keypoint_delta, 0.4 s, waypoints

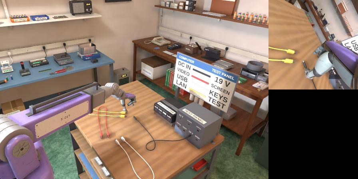R -15 736 1031, 25 97 -6, 54 -9 84, 35, tips 15 11 122, 15 86 122, 6 37 87, -8 31 78, -18 32 71. Base. Camera 825, 1 50 86, 100 -2 0

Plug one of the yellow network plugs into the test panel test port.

R419534511601460501557467488t500508500i500484501m499499500r500500499l500500500 B500500500
